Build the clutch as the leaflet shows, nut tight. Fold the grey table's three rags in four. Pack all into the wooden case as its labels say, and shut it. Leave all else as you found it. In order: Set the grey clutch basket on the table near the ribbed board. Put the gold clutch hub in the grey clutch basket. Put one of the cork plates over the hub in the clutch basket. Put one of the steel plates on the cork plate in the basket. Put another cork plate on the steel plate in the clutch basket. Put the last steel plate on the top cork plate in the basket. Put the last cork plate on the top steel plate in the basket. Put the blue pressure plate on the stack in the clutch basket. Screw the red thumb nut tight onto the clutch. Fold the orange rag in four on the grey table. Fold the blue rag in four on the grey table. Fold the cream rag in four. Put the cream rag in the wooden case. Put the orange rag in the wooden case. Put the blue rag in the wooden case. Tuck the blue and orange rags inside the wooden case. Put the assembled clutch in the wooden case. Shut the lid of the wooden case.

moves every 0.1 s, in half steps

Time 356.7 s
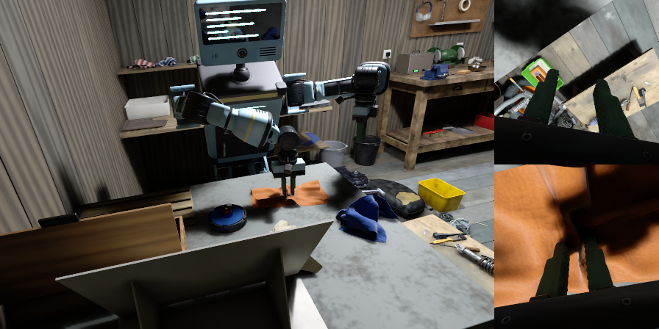C524 R528638481500600500400500490018e457554488 L598595502500600500554500584039e630559569

R500502500
R500502500
R500504500
hold
R500502500
hold
hold
hold
hold
hold
hold
hold
hold
hold
hold
R500500500
R500502500
hold
hold
hold
hold
hold
hold
hold
R500500500
hold
R500502500
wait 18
R500502500500500500508
hold
hold
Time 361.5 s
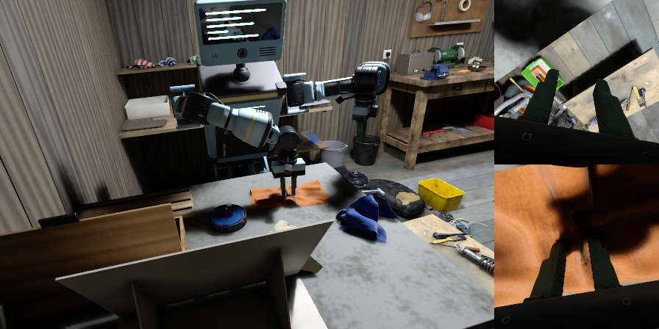C524 R528638481500600500400500490026e457555488 L598595502500600500554500584039e630559569

hold
R500498500500500500509
R500500500
R500502500500500500509
hold
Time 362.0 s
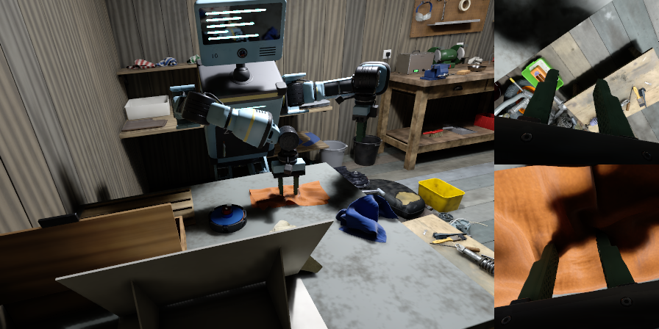C524 R528638481500600500400500490044e457555488 L598595502500600500554500584039e630559569

R500502500500500500509
hold
R500502500500500500509
hold
R500502500500500500505
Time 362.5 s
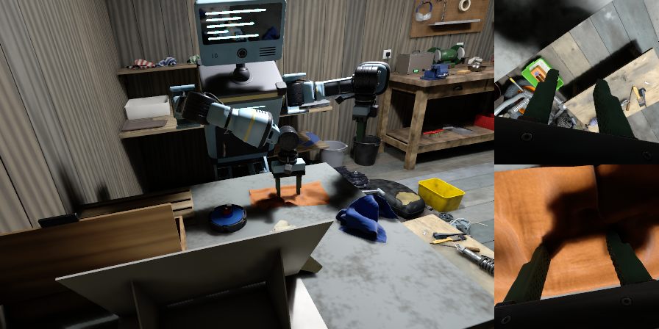C524 R528638481500600500400500490061e457555488 L598595502500600500554500584039e630559569

hold
hold
hold
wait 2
R500484500
R500470500
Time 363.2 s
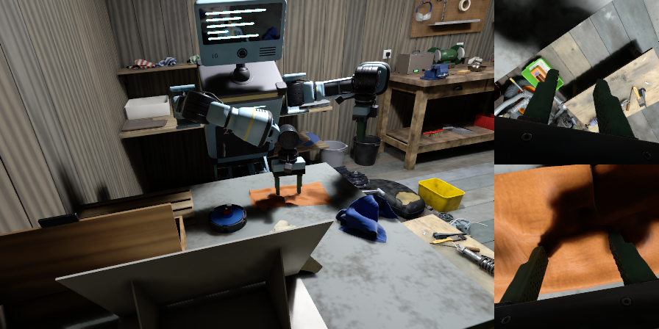C524 R528636481500600500400500490066e457554489 L598595502500600500554500584039e630559569

R501462498
R498462499
R498460499502500501500
R501460498502500501478
R503448490
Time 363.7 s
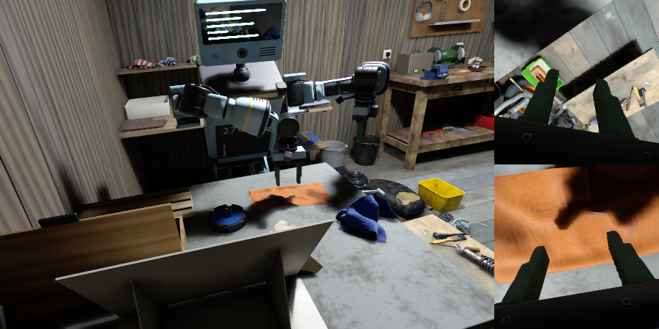C524 R528625481500600500400500490056e455549489 L598595502500600500554500584039e630559569

R503438481
R504430475
R504430475
R505432478
R504438480
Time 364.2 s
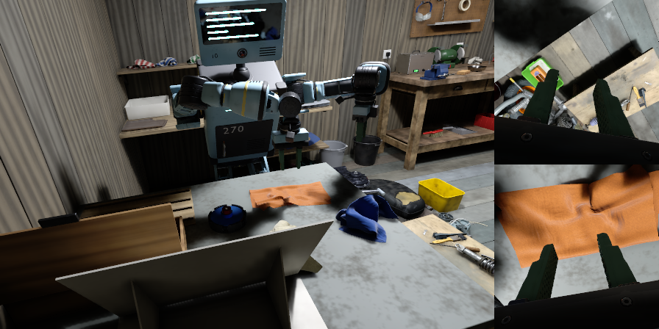C524 R529607475500600500400500490044e455542491 L598595502500600500554500584039e630559569

R502460488
hold
hold
hold
R498500499500502500500 L498500499 B500500501
R495500497 L494500494500502500500 B500500503
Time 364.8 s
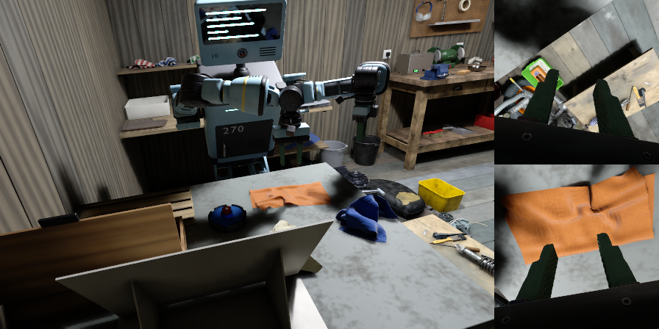C524 R529603473500600500400500491044e455541492 L598595502500600500553500584039e630559569

R489500496500502500500 L491500488500504500500 B500500506
R483500493500504500500 L486500483500504500500 B500500510
R478500490500506500500 L482500479500506500500 B500500514
R472500489500508500500 L479500475500506500500 B500500516
R467500489500508500500 L475500470500508500500 B500500518
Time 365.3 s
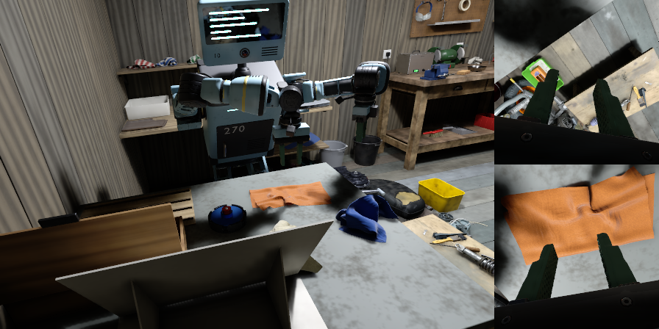C524 R529603473500600500400500491044e455540489 L598595502500600500554499584039e629558569

R464500487500508500500 L472500469500508500500 B500500520
R464500487500508500500 L470500468500508500500 B500500522
R462500486500508500500e464488494 L471500466500508500500 B500500522
R462500486500508500500 L471500466498510499500 B500500522
R464500487500510500500 L471500466498510499500 B500500522
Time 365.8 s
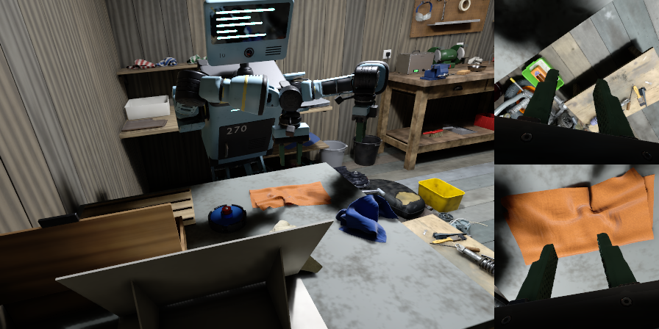C524 R529603473500600500400500491044e454537485 L598595502501600500554499584039e628556570

R466500488500508500500 L472500469499508502500 B500500521
R467500489500508500500 L475502470499508502500 B500500519
R471500491500506500500 L479502475500506500500 B500500517
R475500491500506500500 L482500479500506500500e488492475 B500500515
R480500491 L485500482500504500500e490490481 B500500512
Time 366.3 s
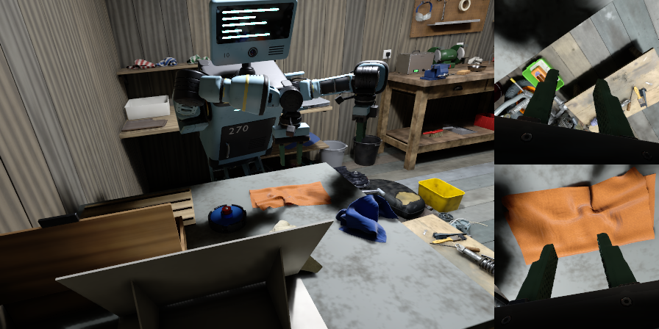C524 R529603473500600500400500491044e454536481 L598595502500600500554500584039e626555572

R487500495500504500500 L489500487500502500500 B500500508
R492500498 L493500492500502500500 B500500505
hold
L500500500
R500500500
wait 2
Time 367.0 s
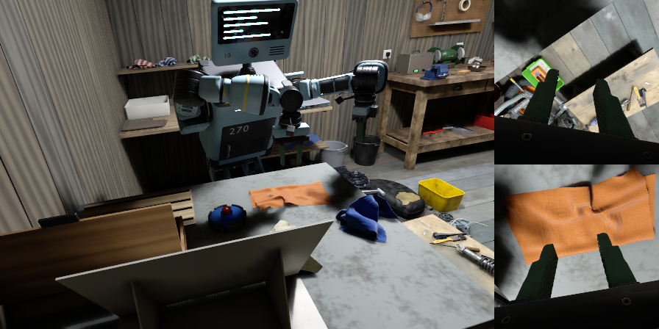C524 R529603473500600500400500491044e453536480 L598595502500600500554500584039e625555572

R509504500502500501500 L487508502498512499505
R517510498504500500500 L474514506498526499500
R522514498504500500500 L468518508498530499500
R520512497504500500500 L469518506498530499500
R519510499504500500500 L468518505498530499500
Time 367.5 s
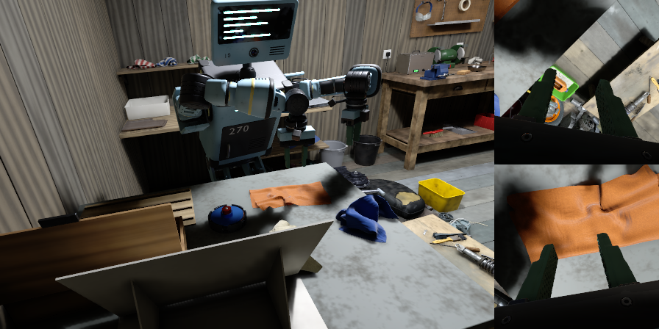C524 R534606473500600504400500491044e458539480 L591599504501600498572500570044e626556572

R521512500504500500500 L468518505496530498500
R522512498504500500500 L469518506496530500500
R522512498504500500500 L469518506497530501500
R520512497504500500500 L469518506498530499500
R520512497504500500500 L467516507498530499500
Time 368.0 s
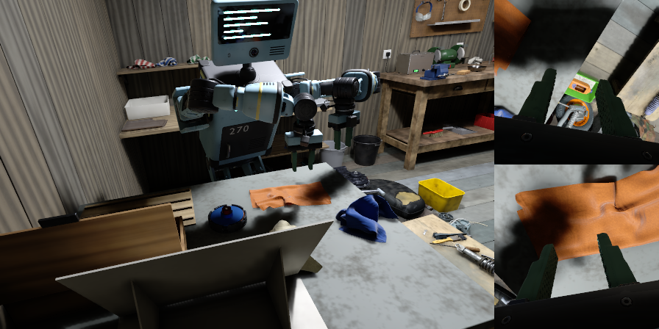C524 R539609472499600508400500491044e464543480 L582604505502600495588501547044e625559570

R519512499504500500500 L467516507498530499500e497498494
R521510500504500500500 L469518506498530499500
R522510498504500500500 L469518506496530498500
R520512497504500500500 L469518506496530500500
R520514497 L469518506497530501500
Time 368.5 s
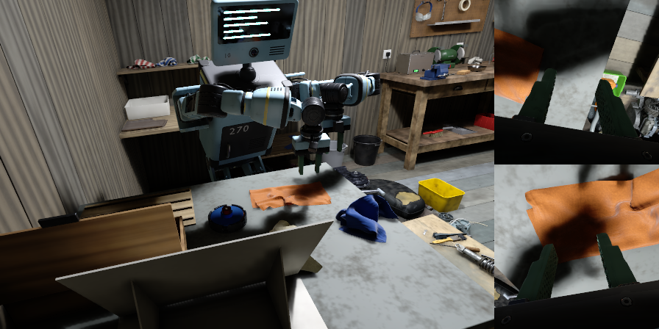C524 R545612472499599513400500491044e470548481 L574609507501600492598500520044e625560568

R520514497504500502500 L469518503498528499500
R523520499 L469524490498518499500
R529528502 L471534477
R529532502 L474538472
R529532502 L473538470
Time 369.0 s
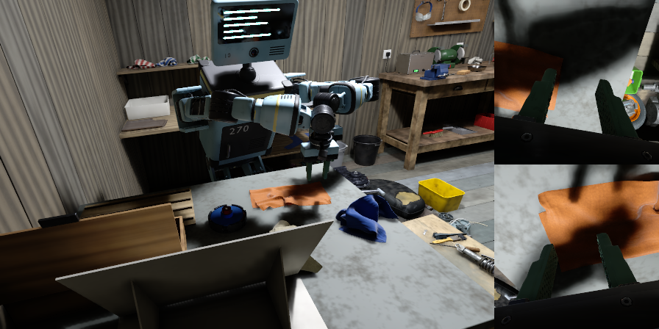C524 R551618472498599514400499491044e478554484 L567616503501600491600500509044e621563561

R528532504 L472538471
R529532505 L472536471
R530532503 L472536471
R529528502 L476534473
R517518502 L485522482
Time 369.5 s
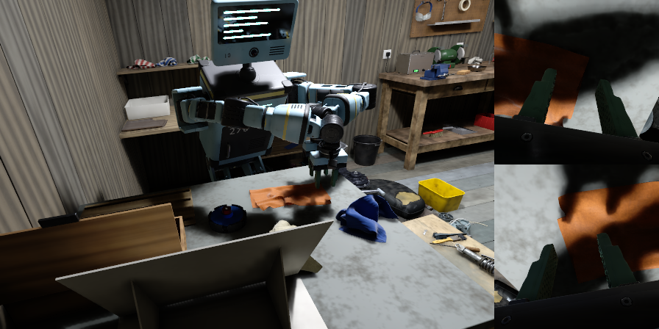C524 R559627473498599514400499491044e487561490 L559626495501600492600500509044e615569552

hold
L500500500
hold
hold
hold
R496514498 L496514498e497500496
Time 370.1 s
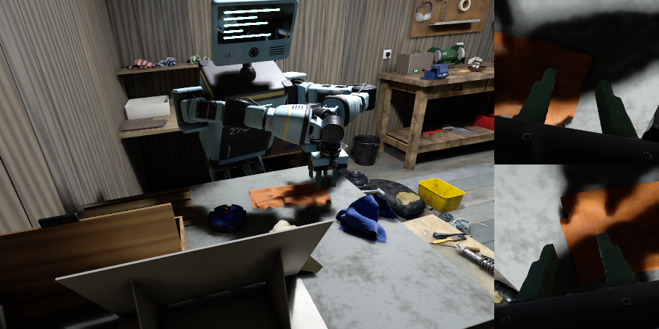C524 R559627473498599514400499491044e488562490 L559627494501600491600500509044e615569552

R495526497 L494526499499500502500
R493532496 L494532499
R495530497499498502500 L495532497501500503500
R495532497 L494532499501500503500
R496530498 L494528499
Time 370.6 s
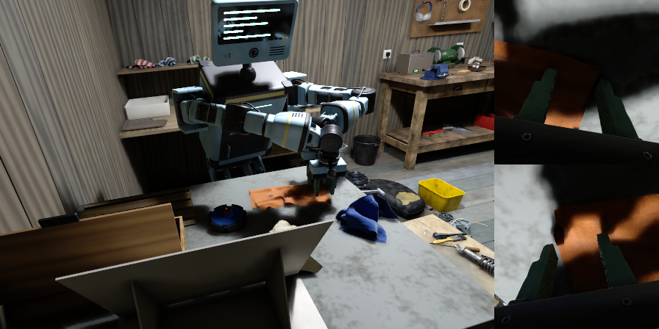C524 R558635472497599513401499490044e488566489 L557634494499600491600502509044e614573551

R496518498 L496518500499500502500
L498506499
hold
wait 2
R500504500 L500504500
R500506500
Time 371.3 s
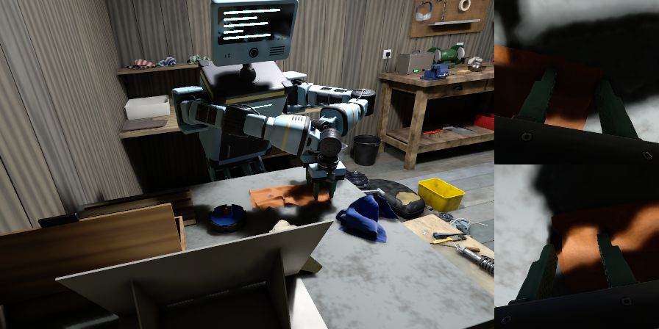C524 R557637472497599513401499490044e487567489 L557637494498600491600502509044e614574550

R499508502 L500506500
R499508502
hold
R502508501502500501494 L500506500500500500494
hold
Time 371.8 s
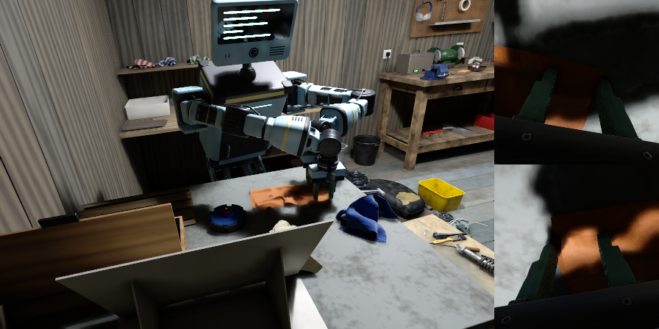C524 R557638472497599513401498490044e488568489 L557637494499600491600502509043e614574550

hold
hold
R500508500500500500494 L498508499501500503494
hold
R500506500500500500494 L500506500499500502495
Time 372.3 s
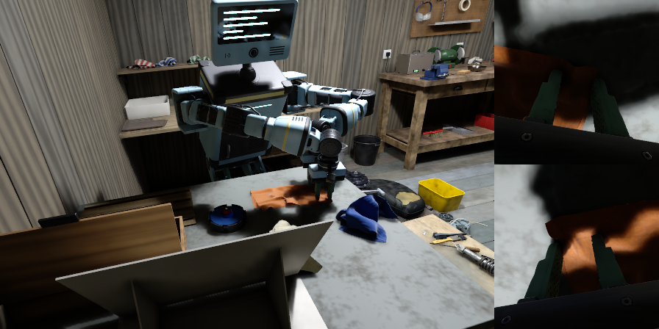C524 R557638472497599513401498490033e488568489 L557637494499600491600502509032e614574550

hold
R500506500503500499494 L500506500502500501494
hold
R500508500500500500494 L500506500500500500494
hold
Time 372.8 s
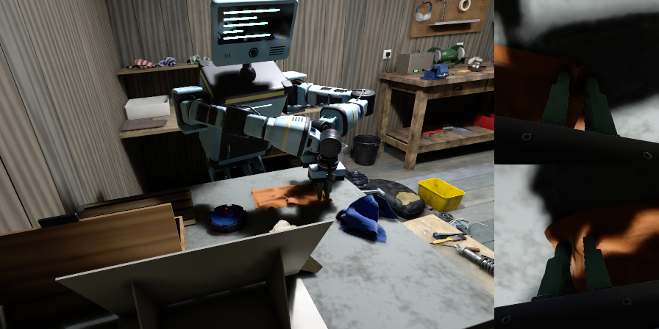C524 R557638472497599513401498490016e488568489 L557637494499600491600502509016e614574550

R502508501500500500495 L500508500500500500494
R502506501
R500506500503500499496 L502508501502500501497
R500508500
R500508500500500500500 L502506501502500501495
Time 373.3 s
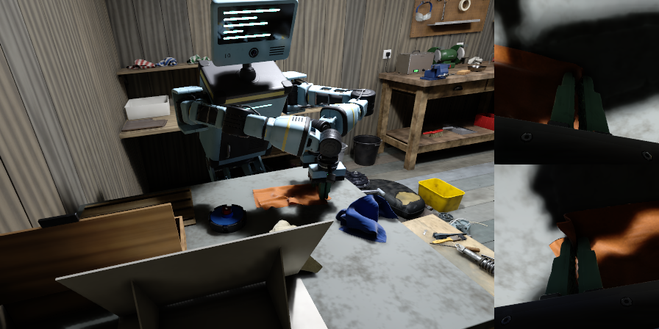C524 R557638472497599514401498490005e488568489 L557637494498600491600503509007e614574550

hold
L502508501
hold
R498506499
hold
R500508500
hold
hold
hold
hold
L502510501
hold
L502508501
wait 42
R501502498502500501511
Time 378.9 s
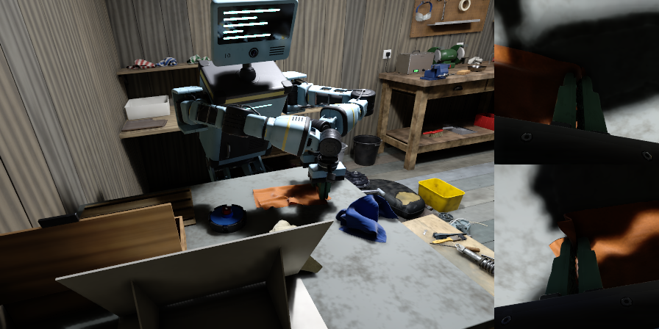C524 R557638472497599513401498490005e488568489 L557637494498600491600503509004e614574550

hold
R498500499501500503500
R498496499501500503530 L502510501
R499496497501500503500
hold
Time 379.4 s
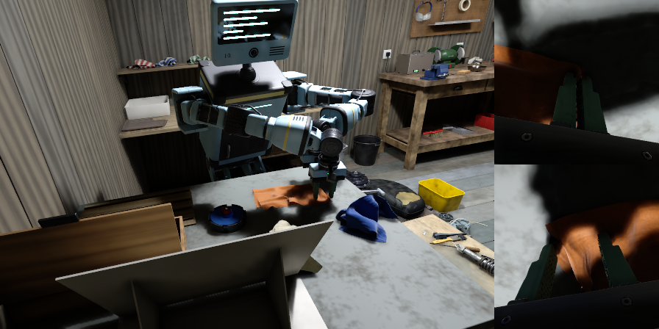C524 R557637472495599514401496490045e489568490 L557637494498600491600503509004e614574550

R498498499
R498498499499500502500
R498496499
R500498500501500503500
R500502500
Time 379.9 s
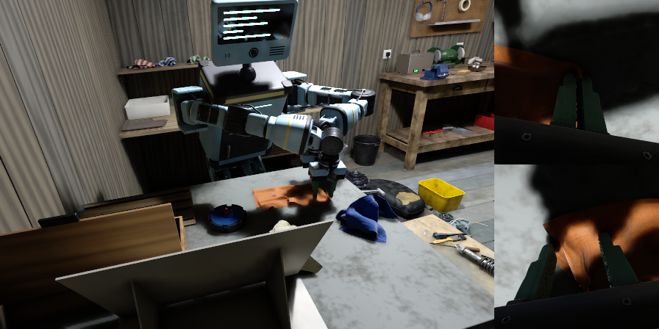C524 R556636472494599514401495490046e489568491 L557637494498600491600503509004e614574550

R502506501
R501506498
R501506498
R500506500
R500506500
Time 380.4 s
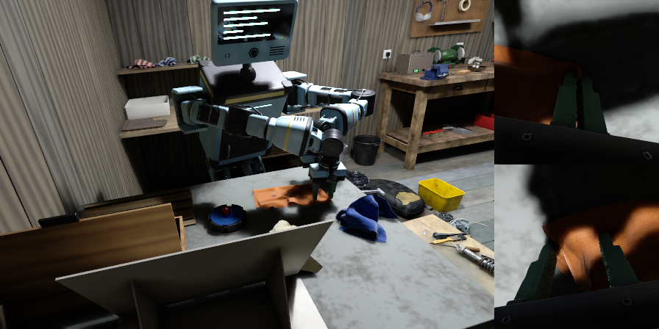C524 R557638472493599514401495490046e490569491 L557637494498600491600503509004e614574550

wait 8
R501506498
R500508500
hold
hold
hold
hold
hold
R500508500
hold
hold
hold
hold
R500510500499500502493
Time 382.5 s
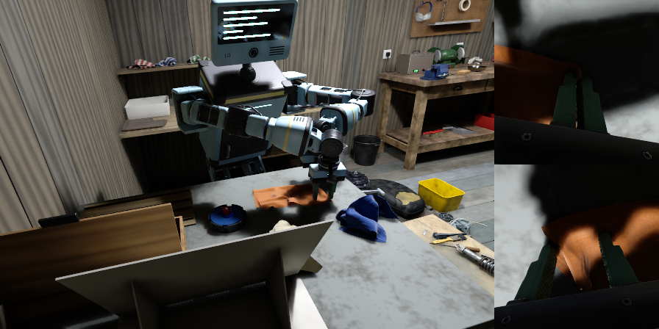C524 R557638472494599514401495490046e489569491 L557637494498600491600503509004e614574550

hold
R498508499501500503490
R496508498501500503495
R498508499501500503491
hold
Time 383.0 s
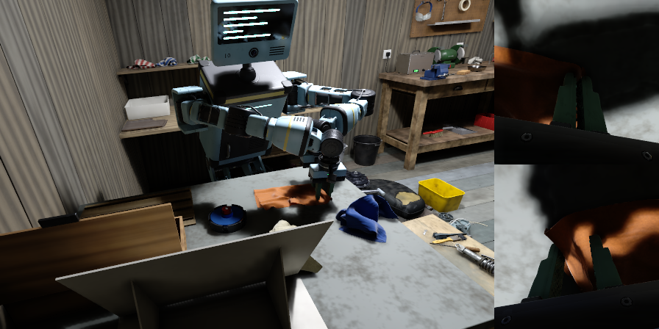C524 R557638472494599514401495490027e490569491 L557637494498600491600503509004e614574550

R497510501501500503495
hold
R498508499501500503494
hold
R500508500499500502494
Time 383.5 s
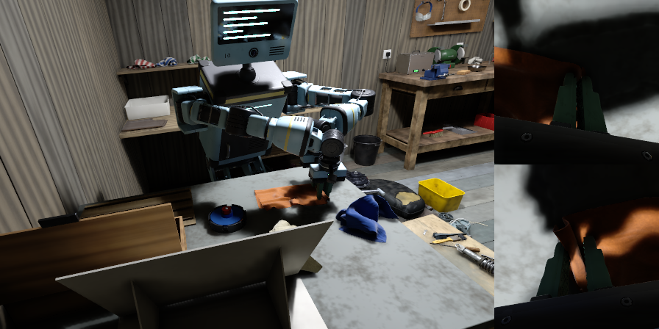C524 R557638472493599514401494490017e490569491 L557637494498600491600503509004e614574550

hold
R498510499501500503495
hold
R498510499
R498508499499500502500
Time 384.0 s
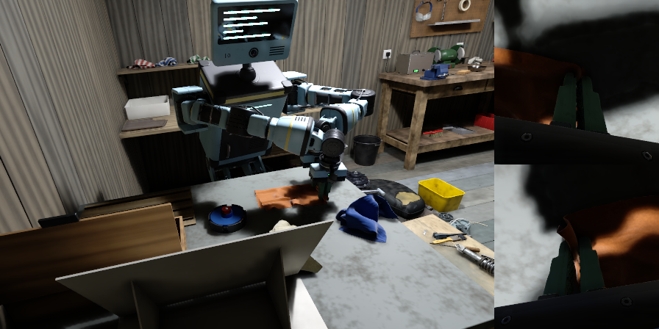C524 R557638472492599514401493490008e491569492 L557637494498600491600503509004e614574550

hold
hold
R498508499
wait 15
R501502498500500500500
hold
hold
hold
hold
hold
hold
hold
hold
R501500498
hold
hold
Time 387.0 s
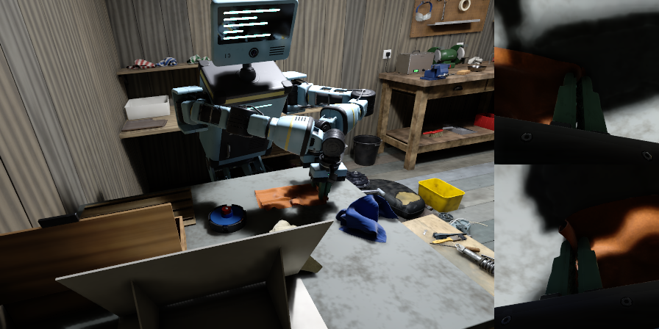C524 R557638472491599513401493490005e491569492 L557637494498600491600503509004e614574550

R500502500
R500502500500500500504
hold
R501502498500500500495
hold
hold
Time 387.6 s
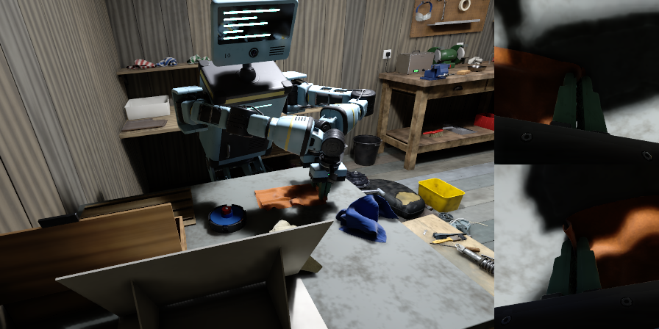C524 R557638472491599513401493490004e491569492 L557637494498600491600503509004e614574550

hold
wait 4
R496488500 L498492499501500498500
R488474500501500498500 L494476499
R485462499503500495500 L489462499501500498500
R487460500503500495500 L488458500
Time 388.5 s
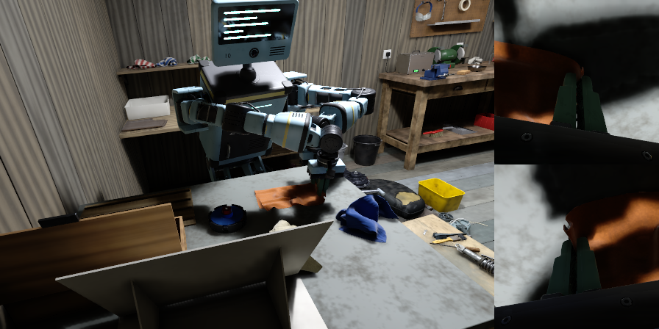C524 R555633472493599514401494490004e487565489 L556632494499600491600502510004e613572549

R489458499500500496500 L488458500499500497500
R489458499500500496500 L489458499
R489458499502500496500 L489458499501500498500
R489462499502500496500 L491462500
R493476501 L494478499501500498500
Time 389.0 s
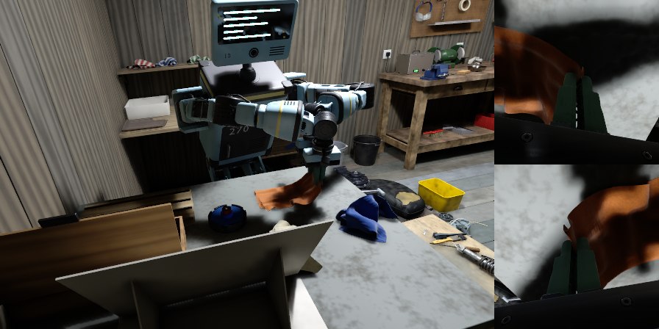C524 R552622472497599514400499490004e480557485 L553621493500600491600500510004e611566547

R497490501501500498500
hold
hold
R488476498 L488474498
R474450497 L474446497
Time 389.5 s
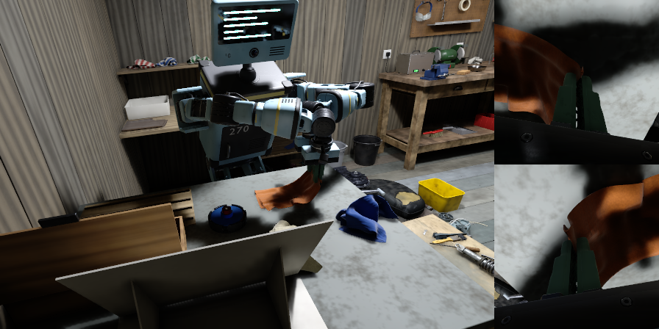C524 R551619472498599515400499490004e478555484 L551619493501600492599500510004e610565546

R466434495498500499500 L467434498
R467438498 L467438498
R470436497 L468438496
R470438497 L468438496500502500500
R470438497500500500500 L468438496e474456488
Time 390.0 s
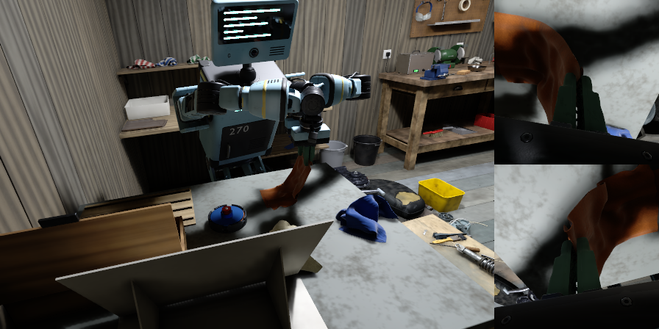C524 R542602471498599514400500490004e468545482 L543601492501600491600500510004e604556542

R469438499 L470438502500500500500
R477440513500494500500 L473440512500494500500
R486446526500488500500 L476446523500490500500
R491446534500486500500 L478446531500488500500
R491446534500486500500 L478448531501486498500
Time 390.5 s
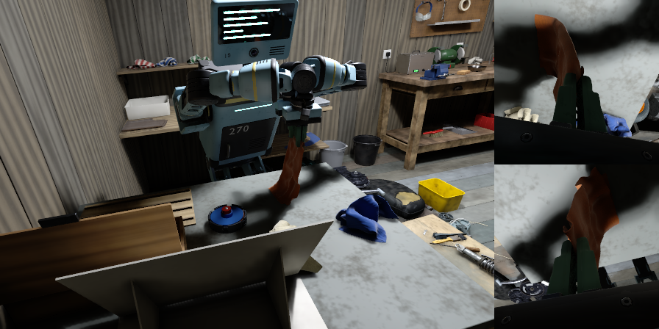C524 R537586475498599513401500484004e462536483 L535585497501600491599500516004e599546541

R491446534500486500500 L478446531501486498500
R490452535502488501500e494468515 L480450532500486500500
R494470545502492501500 L489470542
R501492553 L497492551
R503504557 L503502557
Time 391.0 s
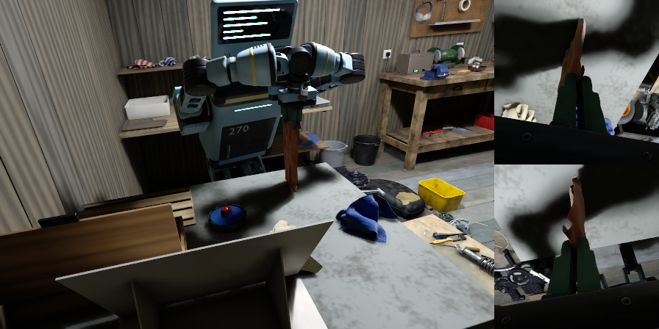C524 R535576486497599513403500475004e461529486 L531576507502600491597500524004e598539543

R503504557 L503502557e520490522
R502502558 L502502558e517488523
R496502553 L498504554
R481512531 L483512532
R464520503 L466520504
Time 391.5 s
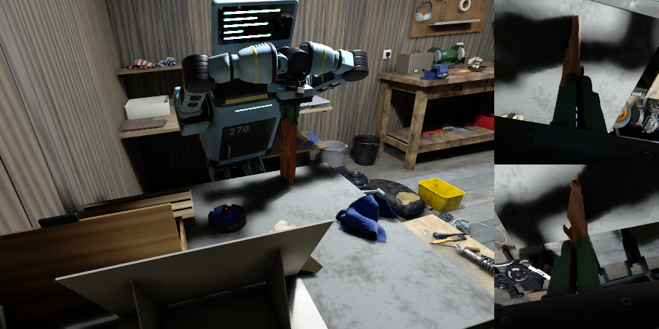C524 R534578500497599513403500475004e459527486 L530577521502600490597500524004e601537547

R454526488 L453526490503500499500
R452528488 L451528489
R454532488 L454534488
R454538488 L455538487
R451542485 L453542486e461506472
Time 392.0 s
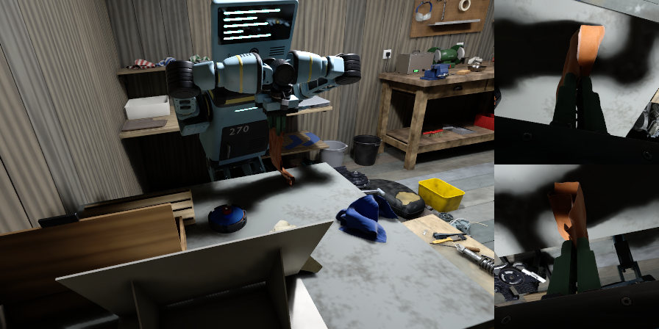C524 R522586497497599514403500475004e447531481 L518585518502600492597500524004e591539538

R452542483 L451542485e461510472
R452542483 L451542485e456512472
R454542484 L453542486
R454542484 L453542486
R453542486e455514494 L453542486
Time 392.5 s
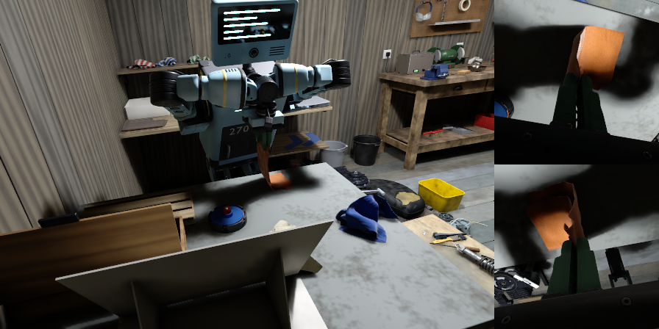C524 R509598492497599514403500475004e435536477 L505597514502600492597500524004e579543531

R451542485 L453542486
R451540485 L453542486
R454542484 L453542486
R454542484 L453542486
R454542484 L453542486
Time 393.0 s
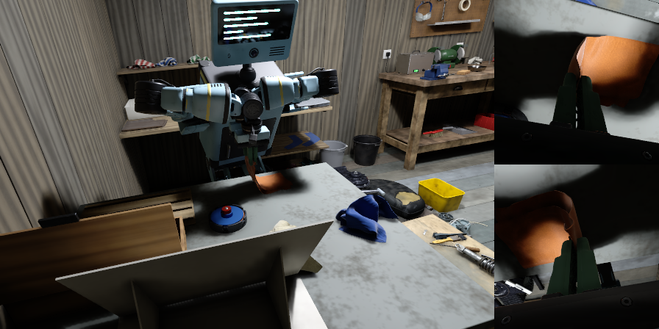C524 R496609488497599514403500475004e422542476 L492608510503600492597500524004e567549525

R456538485 L455538487
R471524491 L473524492
hold
L502500501
L502500501
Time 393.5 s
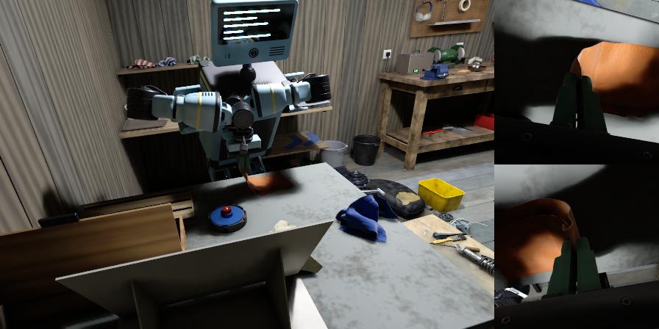C524 R490614487497599514403500475004e416545476 L486614508502600492597500524004e561552523

hold
R502500501 L502500501
R521496507498498499500 L519496508500498500500
R540492515 L538492514500496500500
R549488518500496500500 L548490517500496500500
